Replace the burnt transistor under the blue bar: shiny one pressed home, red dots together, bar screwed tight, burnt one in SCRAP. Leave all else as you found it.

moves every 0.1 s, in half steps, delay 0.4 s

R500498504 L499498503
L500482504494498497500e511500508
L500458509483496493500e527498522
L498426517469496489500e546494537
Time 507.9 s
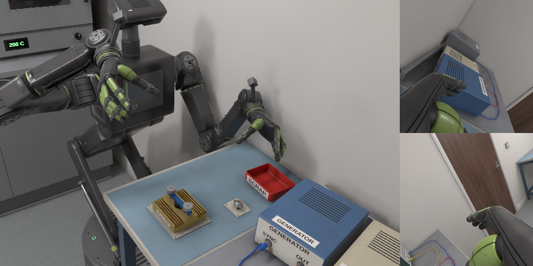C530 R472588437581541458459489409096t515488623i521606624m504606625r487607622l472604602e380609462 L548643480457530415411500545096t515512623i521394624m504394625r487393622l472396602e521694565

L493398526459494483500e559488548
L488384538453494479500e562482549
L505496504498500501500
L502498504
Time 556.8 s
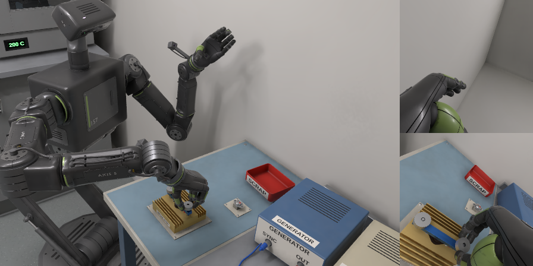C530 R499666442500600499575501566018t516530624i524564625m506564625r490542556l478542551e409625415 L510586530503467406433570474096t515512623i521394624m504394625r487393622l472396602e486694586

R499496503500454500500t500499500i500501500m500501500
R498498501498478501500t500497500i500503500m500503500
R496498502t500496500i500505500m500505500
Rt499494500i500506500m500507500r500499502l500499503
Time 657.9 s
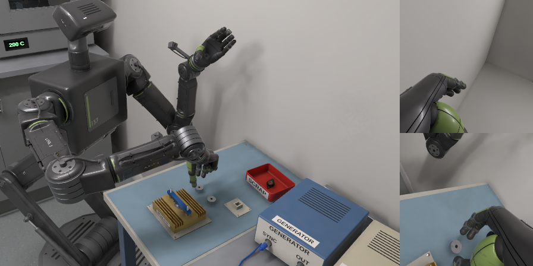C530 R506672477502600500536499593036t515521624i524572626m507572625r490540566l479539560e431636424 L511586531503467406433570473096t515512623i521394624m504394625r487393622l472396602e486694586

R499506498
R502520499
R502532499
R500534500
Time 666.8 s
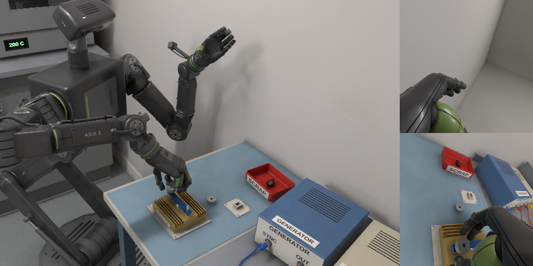C530 R487666459499600500600501506033t514523624i524571625m506571625r490540566l479539560e399609416 L510586530503467406433570474096t515512623i521394624m504394625r487393622l472396602e486694586

R497500499500400500500
R499500503500392500500m501500500
R500498504499392498500t501504500i500496500m501496500
R500496504499398498500e588504535
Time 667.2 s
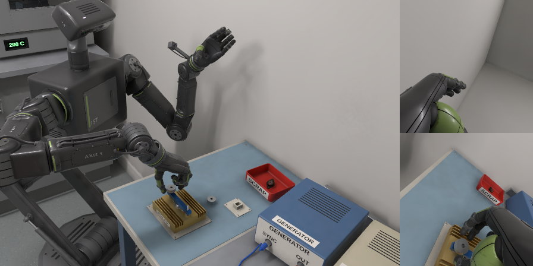C530 R487666459499600500580501561033t514523624i524571625m506571625r490540566l479539560e400620413 L510586530503467406433570474096t515512623i521394624m504394625r487393622l472396602e486694586

R499496503500418500500i500496500m500495500
R498498501498446501500t500503500i499496500m500495500
Ri500496500
R498498501499506498500t500503500i500496500
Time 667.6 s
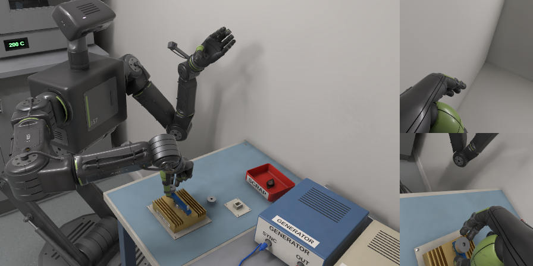C530 R487666459500600500506500600030t515524624i524570625m507569625r490540566l479539560e420628418 L510586530503467406433570474096t515512623i521394624m504394625r487393622l472396602e486694586

R498498501500538500500i500499500m499500500
R497498499500570500500i499498499m500498499e442496471
R497498499500592500500t502513496i499494498m499493497r500500498l500500498
R497498499499606498500t503523492i498488496m500488495r500500497l501500497e412482469
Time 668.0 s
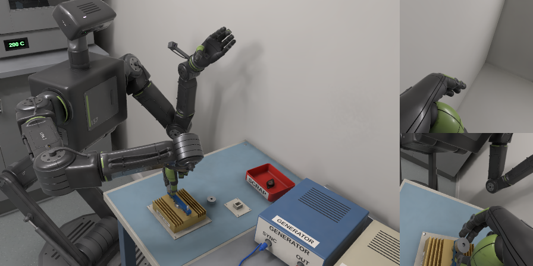C530 R487666459500600500473500596022t515528624i524566625m507565625r490540566l479539560e425628421 L510586531503467406433570473096t515512623i521394624m504394625r487393622l472396602e486694586

R498498501499608498500t503525491i498487496m499486495
R498496501500600500500t503524491i498486496m499486495r500500497l501501497e432472486
R498496501502594499500r500500497
R501496502501590497500i498487496m500487494l500500498
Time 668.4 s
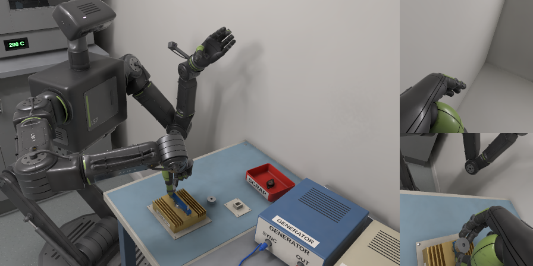C530 R487666459499600500518500598020t515529624i524564625m506564625r490540566l479539559e415627416 L510586530503467406433570474096t515512623i521394624m504394625r487393622l472396602e486694586

R499496503499586498500t503521493i498489496m500489495r500500497l500500498e484466504
R499496503500584500500t503516495i498492498m500492497l500500498
R499498503500586500500t502514496i498493498m500493497r500501497l500501498e517462511
R499498503500588500500t502511497i498495499m500495498l500501498
